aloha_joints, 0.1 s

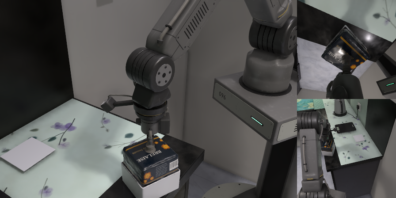R joints -18 36 0 95 0 50 43, 546 161 104, 0 0 -100, -42 -91 0, 0. Torso joints 505. Base. Camera 793 670 569, -37 -78 -51, -90 43 0
[-0.320, 0.625, -0.002, 1.653, 0.005, 0.864, 0.751, 0.00, 0.505, 0.000, 0.000, 0.000]

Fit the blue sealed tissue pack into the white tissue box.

[-0.320, 0.651, -0.002, 1.659, 0.005, 0.832, 0.751, 0.00, 0.505, 0.000, 0.000, 0.000]
